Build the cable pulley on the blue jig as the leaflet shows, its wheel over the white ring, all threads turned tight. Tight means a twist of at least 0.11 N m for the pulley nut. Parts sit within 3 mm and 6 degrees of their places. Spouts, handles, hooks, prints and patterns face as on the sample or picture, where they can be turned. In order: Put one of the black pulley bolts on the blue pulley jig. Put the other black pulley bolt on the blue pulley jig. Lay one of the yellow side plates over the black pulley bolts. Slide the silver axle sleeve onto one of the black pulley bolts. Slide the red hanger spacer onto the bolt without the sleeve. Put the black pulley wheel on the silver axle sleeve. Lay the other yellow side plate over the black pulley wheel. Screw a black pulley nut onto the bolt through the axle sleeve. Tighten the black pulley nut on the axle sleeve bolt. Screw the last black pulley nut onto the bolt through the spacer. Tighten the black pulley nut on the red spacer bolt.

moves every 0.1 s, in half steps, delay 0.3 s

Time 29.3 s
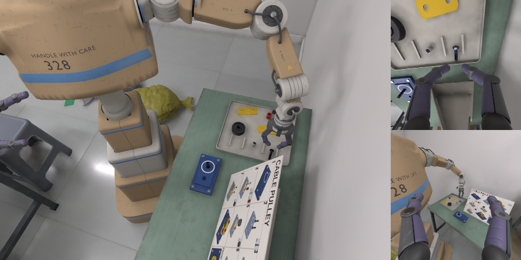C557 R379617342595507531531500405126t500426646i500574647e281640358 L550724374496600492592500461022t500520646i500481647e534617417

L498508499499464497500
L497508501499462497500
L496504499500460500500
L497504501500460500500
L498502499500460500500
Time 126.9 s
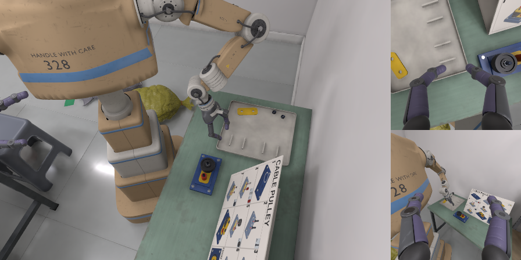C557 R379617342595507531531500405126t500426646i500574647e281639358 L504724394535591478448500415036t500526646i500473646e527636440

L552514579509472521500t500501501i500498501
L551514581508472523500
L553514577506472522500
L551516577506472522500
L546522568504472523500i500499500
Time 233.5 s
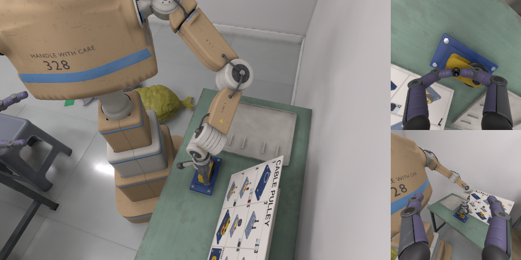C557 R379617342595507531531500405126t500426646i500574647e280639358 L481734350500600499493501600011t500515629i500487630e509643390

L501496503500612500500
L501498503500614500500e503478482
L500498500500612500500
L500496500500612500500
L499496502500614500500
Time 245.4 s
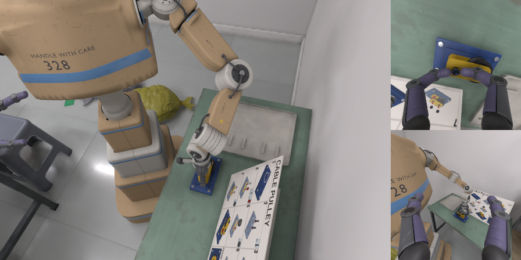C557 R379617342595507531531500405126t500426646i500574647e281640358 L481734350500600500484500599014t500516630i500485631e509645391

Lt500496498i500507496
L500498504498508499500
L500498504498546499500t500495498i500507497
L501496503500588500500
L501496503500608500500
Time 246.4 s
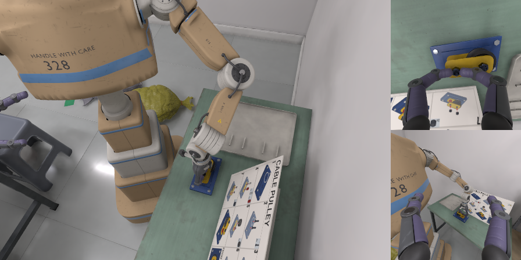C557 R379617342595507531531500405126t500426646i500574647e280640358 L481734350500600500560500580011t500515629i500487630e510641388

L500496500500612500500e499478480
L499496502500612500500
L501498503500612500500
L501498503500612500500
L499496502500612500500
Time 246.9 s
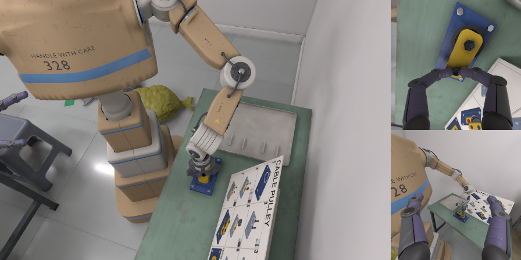C557 R379617342595507531531500405126t500426646i500574647e281640358 L481734350500600500600500492011t500515629i500487630e511636385

L500496500500614500500
L499496502502612501500e493476480
L499496502500612500500
L499496502500614500500
L499498502500612500500
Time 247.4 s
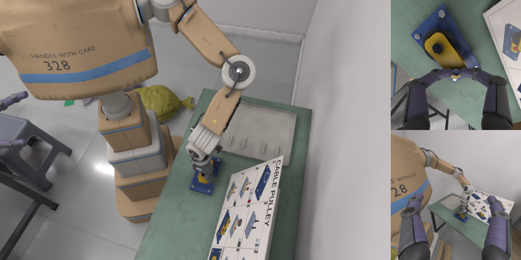C557 R379617342595507531531500405126t500426646i500574647e281640358 L481734350500600500547500411011t500515629i500487630e510632382

L499498502500612500500
L499496502500610500500
L499496502500614500500
L499496502500612500500
L499496502500614500500
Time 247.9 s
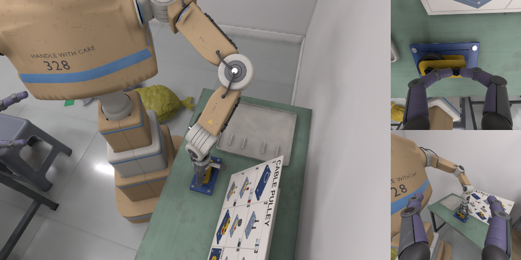C557 R379617342595507531531500405126t500426646i500574647e281640358 L481734350500600500449501414011t500515629i500487630e509627378

L499498502500612500500e493490491
L499498502502612501500e495498496
L499496502502606501500t500497498i500506497
L500496504500572500500t500499499i500502499
L500496504500530500500t500501500i500499500
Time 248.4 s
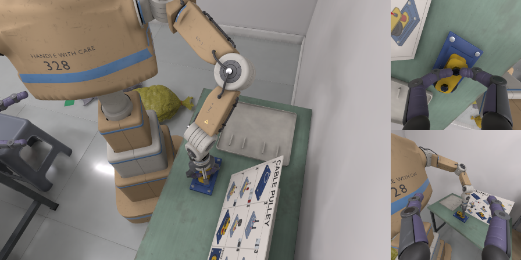C557 R379617342595507531531500405126t500426646i500574647e280640358 L481734350501600500400501499011t500515629i500487630e507623375

L501498503500466500500t500503500i500497500
L500498500500416500500t500504500i500496500
L501498503498390499500
L501498503498386499500
L499498502500386500500
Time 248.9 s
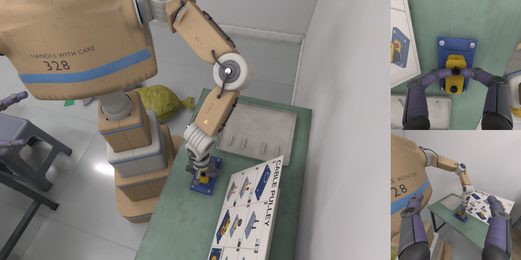C557 R379617342595507531531500405126t500426646i500574647e280640358 L481734350500600501400500503017t500518630i500484630e508624375

L499498502500384500500i500499500
L501498503500384500500
L501498503500386500500
L501498503500384500500t500500501
L499496502500386500500
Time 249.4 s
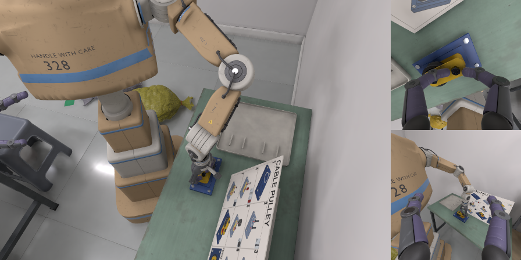C557 R379617342595507531531500405126t500426646i500574647e281640358 L481734350500600501446500416021t500519629i500482631e510630380

L499496502501386498500
L499498502501386498500
L499498502498388499500
L501498503498386499500e499514508
L501498503500388500500
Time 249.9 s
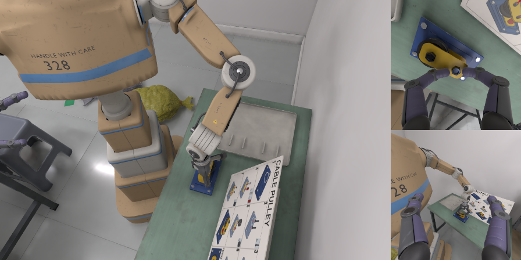C557 R379617342595507531531500405126t500426646i500574647e281640358 L481734350500600501543501410021t500520630i500481631e510635384

L499498502500386500500
L499498504500386500500
L499498504500386500500
L499498502500386500500
L499498502500386500500
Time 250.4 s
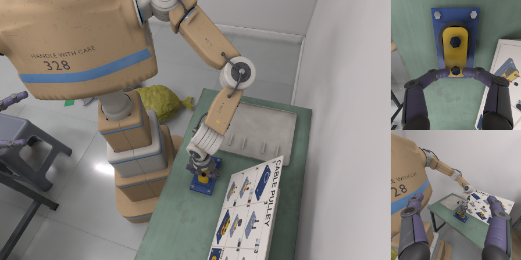C557 R379617342595507531531500405126t500426646i500574647e281640358 L481734350500600500600500490021t500519630i500481631e510639387

L499496502500386500500
L501498503500386500500
L501498503500388500500
L499498502500386500500t500495500i500505500e495508502
L499496502500386500500e498498495
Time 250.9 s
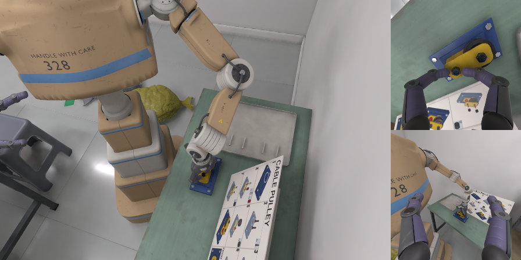C557 R379617342595507531531500405126t500426646i500574647e281640358 L481734350500600500559500580021t500519630i500481631e509644390

L499498502500396500500t500495500i500505500
L501498503501432498500t500501499i500501499e497500497
Lt500500498i500503497
L499496502498496499500t500498497i500506496
Lt500496498i500508496
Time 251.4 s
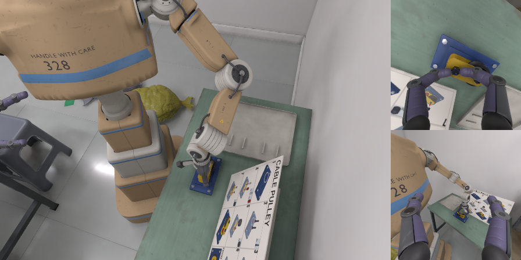C557 R379617342595507531531500405126t500426646i500574647e281640358 L481734350500600500474500597014t500515630i500485631e509645391

hold
L499498502500508500500t500496499
L499498502502546501500
L499498502502586501500
L501498503500610500500i500507497
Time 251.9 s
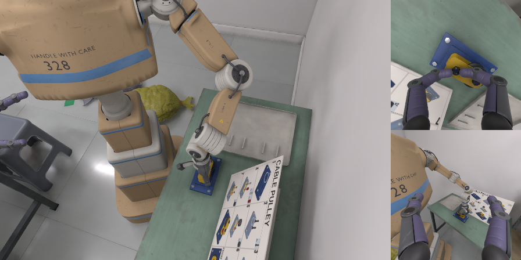C557 R379617342595507531531500405126t500426646i500574647e281640358 L481734350500600499474501597011t500515629i500487629e509645391

L501498503499614502500
L501498503500614500500
L501498503500614500500
L501498503500614500500e500478483
L501498503500612500500
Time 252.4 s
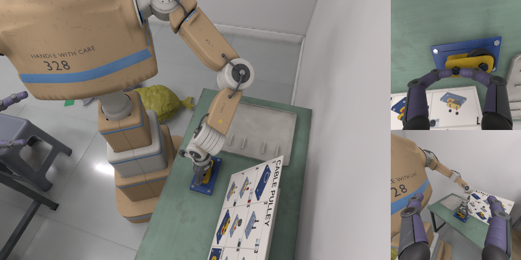C557 R379617342595507531531500405126t500426646i500574647e281640358 L481734350500600500559500581011t500514629i500487630e510642388

L501498503500614500500
L499498502500614500500
L499498502500614500500
L499498502500614500500
L499498502500610500500
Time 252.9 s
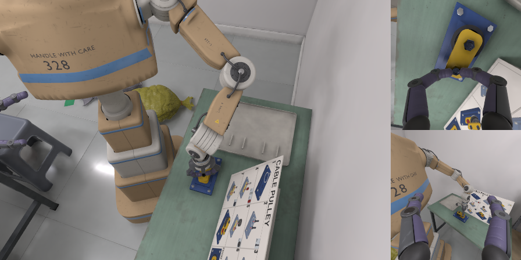C557 R379617342595507531531500405126t500426646i500574647e281640358 L481734350500600500600500493011t500514629i500487630e510637385

L501498503500612500500e497478481
L499498502500614500500
L499498502500612500500
L499498502502612501500
L499498502502612501500
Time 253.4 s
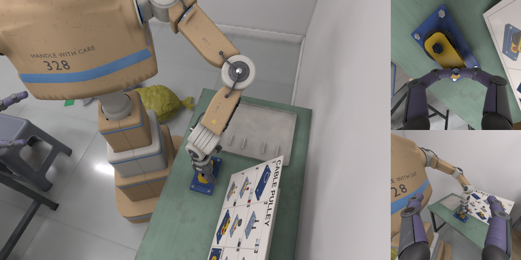C557 R379617342595507531531500405126t500426646i500574647e281640358 L481734350501600500546500411011t500514629i500487630e510632382

L499498502499614502500
L499498502499612502500
L501498503500612500500
L499498502500612500500e487476480
L499498502500612500500e489482485
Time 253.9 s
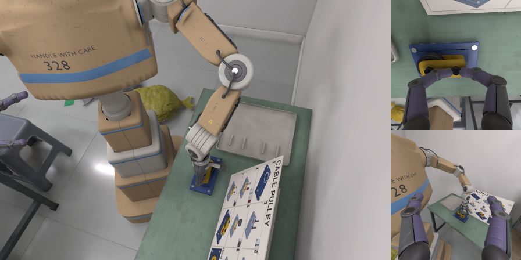C557 R379617342595507531531500405126t500426646i500574647e281640358 L481734350500600500449500414011t500514629i500487630e509627378

L499496502500614500500
L499498502500612500500
L501498503500606500500i500506498
L501498503500574500500t500499499i500502499
Lt500501500i500499500
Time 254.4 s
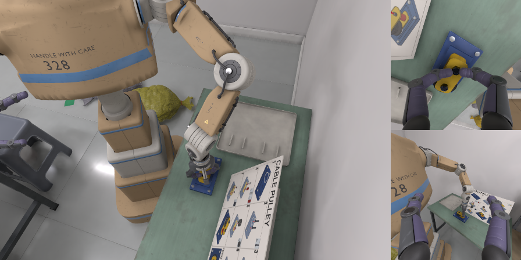C557 R379617342595507531531500405126t500426646i500574647e280640358 L481734350500600500400500497011t500514629i500487630e507622374

L499498502500468500500t500504500i500497500
L499498502500416500500t500504500i500496500
L501498503500390500500
L501498503498386499500
L501498503498386499500
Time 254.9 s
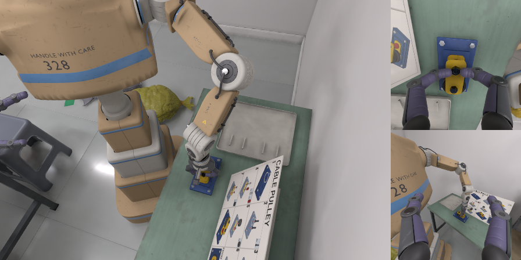C557 R379617342595507531531500405126t500426646i500574647e280640358 L480734350500600500400500503017t500518629i500484630e507622374

L501498503500386500500t500501501i500499500
L501498503500386500500
L499496502500384500500
L499496502500386500500
L501498503500384500500
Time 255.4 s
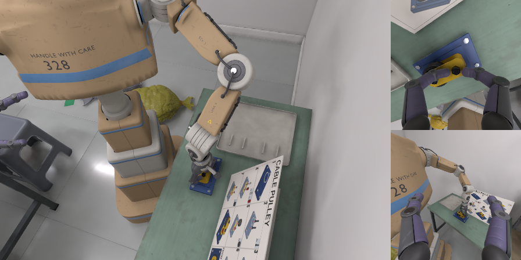C557 R379617342595507531531500405126t500426646i500574647e280640358 L481734350500600500446500416021t500519630i500482630e509628379

L499498502500386500500
L499498502501386498500
L499498502501386498500
L499498502498386499500
L501498503498388499500
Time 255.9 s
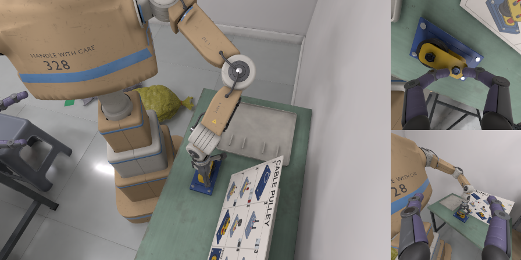C557 R379617342595507531531500405126t500426646i500574647e280640358 L481734350500600501544501410021t500520630i500481630e510633383

L501498503500386500500e497514507
L501498503500384500500
L499496502500386500500
L499498504500384500500
L499498502500386500500
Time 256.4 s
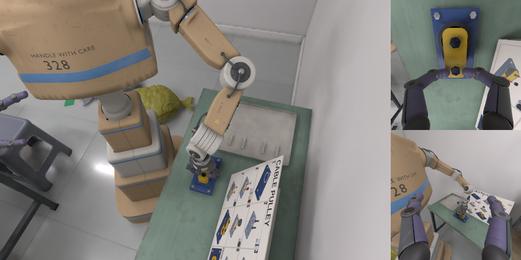C557 R379617342595507531531500405126t500426646i500574647e281639358 L481734350500600500600500490021t500520630i500481630e510638386

L499498502500388500500
L499498502500386500500
L499498502500386500500
L501498503500386500500t500494500i500504500e494512504
L499498502500386500500e498504499
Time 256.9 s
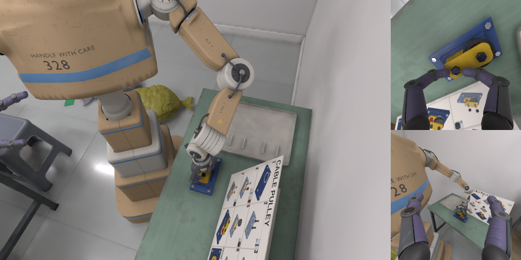C557 R379617342595507531531500405126t500426646i500574647e281639358 L481734350500600500560500580021t500520630i500481630e509643390

L499496502499392497500i500504500
L499496502498432499500t500501500i500501500
L499498502500474500500t500500498i500503498
Lt500498498i500506497
Lt500497498i500507497
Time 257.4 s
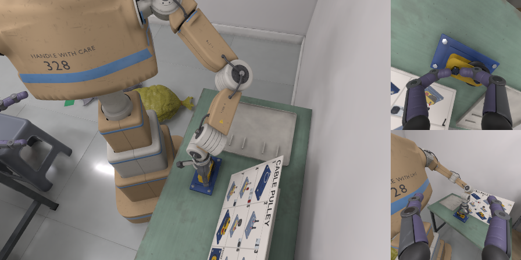C557 R379617342595507531531500405126t500426646i500574647e281640358 L481734350500600500474500597014t500515630i500485630e509646391

Lt500496498i500507497
Lt500497499i500505498
hold
Lt500497499
L501500503t500496499
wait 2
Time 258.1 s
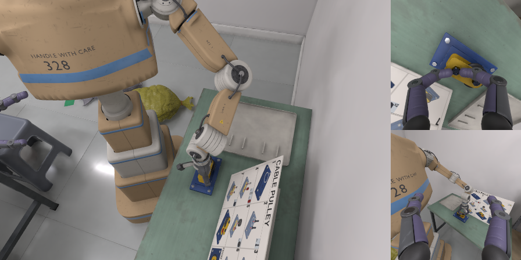C557 R379617342595507531531500405126t500426646i500574647e281640358 L481734350500600500472500596011t500514629i500487629e508646391

L500500504500508500500i500507497
L500500504500516500500t500496498e502492494
L501500503500528500500t500495498i500508497
L501502503500542500500i500509496
L501502503500572500500t500494497i500510495
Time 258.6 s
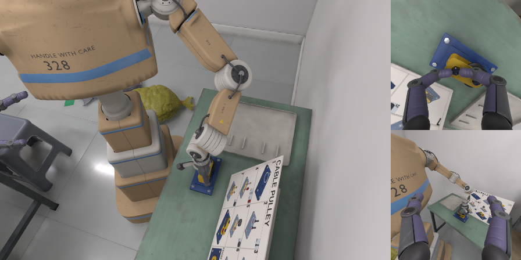C557 R379617342595507531531500405126t500426646i500574647e281640358 L481734350500600500477500597011t500514629i500486630e509645391

L501502503499600502500i500511495
L501500503499614502500
L501500503500618500500t500493497i500512494
L501500503500616500500
L501500503500618500500t500492496i500514493
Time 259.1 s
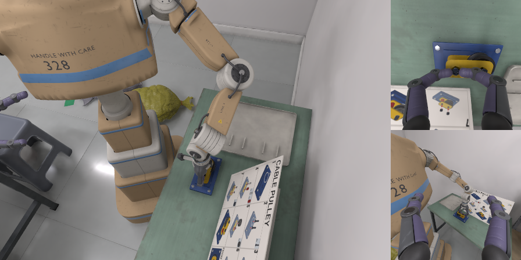C557 R379617342595507531531500405126t500426646i500574647e281640358 L481734350499600500544500590011t500514629i500486630e510642389

L501502503500620500500e499478482
L499500502500618500500t500491496i500515492
L501500503500618500500
L501502503500618500500t500490495i500517491
L499502502500618500500
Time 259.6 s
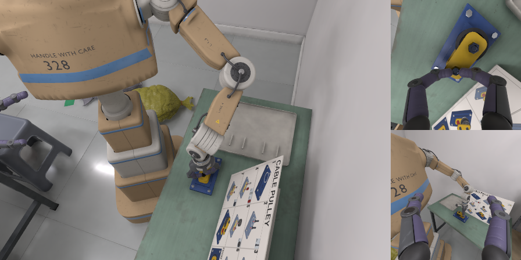C557 R379617342595507531531500405126t500426646i500574647e281640358 L481734350500600500600500508010t500514629i500486630e510637385

L499502502500618500500t500489494i500518489
L499502502500618500500
L499502504500616500500t500488493i500519488e493478480
L499500504500610500500
L499500504502602501500i500520488
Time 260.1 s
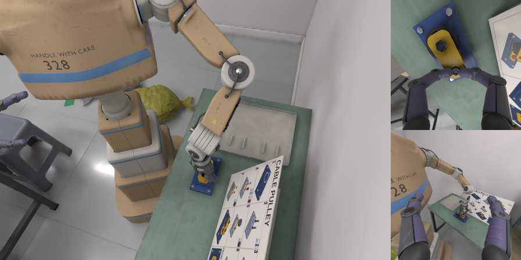C557 R379617342595507531531500405126t500426646i500574647e281640358 L481734350500600500557500418010t500513629i500486630e510633382

L499500504502590501500
L499500504500580500500
L499502504499568502500
L499502504500558500500
L500500504500552500500
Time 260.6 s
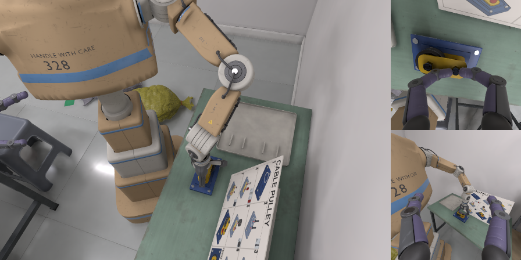C557 R379617342595507531531500405126t500426646i500574647e281640358 L481734350501600500476500403010t500514629i500487630e509628378

L500500504500548500500
L500502504500542500500
L500502504500536500500
L500502504500526500500
L500502504500516500500
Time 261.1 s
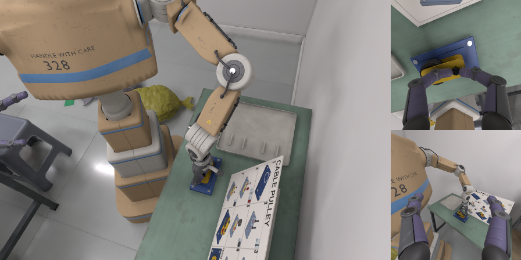C557 R379617342595507531531500405126t500426646i500574647e280640358 L481734350500600500437500423011t500514629i500486630e509626377

L501498503500500500500
hold
hold
hold
hold
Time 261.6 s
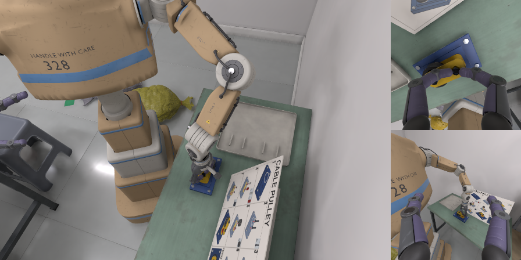C557 R379617342595507531531500405126t500426646i500574647e281640358 L481734350500600500430500429011t500514630i500486630e508625377

L501498503500500500500t500488493i500519488
L501498503500498500500t500494497i500509495
Lt500501500i500499500
Lt500503500i500497500
Lt500505500i500495500
L499496502t500507501i500493500
L499484504t500505500
L498468506500502500500
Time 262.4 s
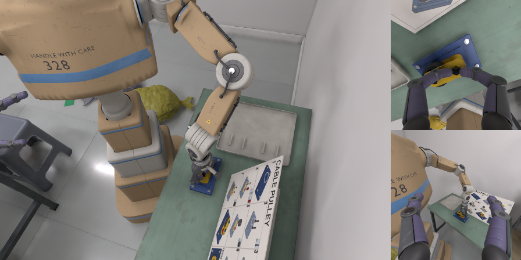C557 R379617342595507531531500405126t500426646i500574647e281640358 L481734350500600500431500428014t500516630i500485630e509625377

L498454516
L495446528
L492438542
L490438552
L489446554500500500500
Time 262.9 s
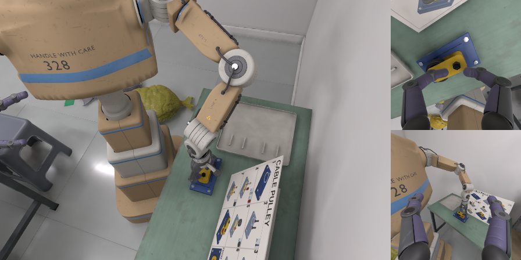C557 R379617342595507531531500405126t500426646i500574647e281640358 L480727352500600500430500429026t500522630i500479630e512620378

L491456550t500505500i500495500
L492466540t500512502i500488502
L494474530
L495486517i500493501
hold
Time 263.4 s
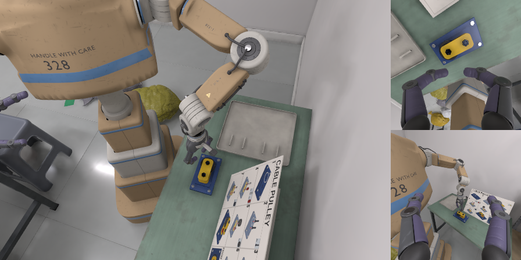C557 R379617342595507531531500405126t500426646i500574647e281640358 L478714364500600499430500429032t500525630i500476630e518614383

hold
hold
hold
hold
hold
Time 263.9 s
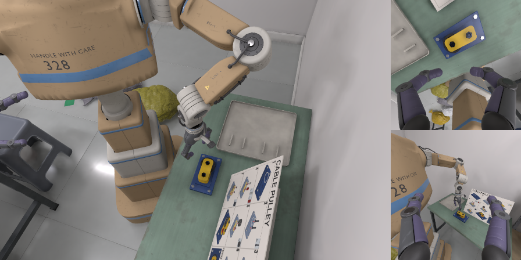C557 R379617342595507531531500405126t500426646i500574647e281640358 L477712367500600500430500429050t500534632i500467632e519613383

hold
hold
hold
hold
hold
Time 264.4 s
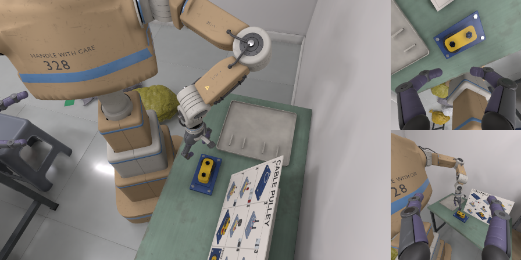C557 R379617342595507531531500405126t500426646i500574647e281640358 L477712367500600500430500429050t500534632i500467632e519613383

done
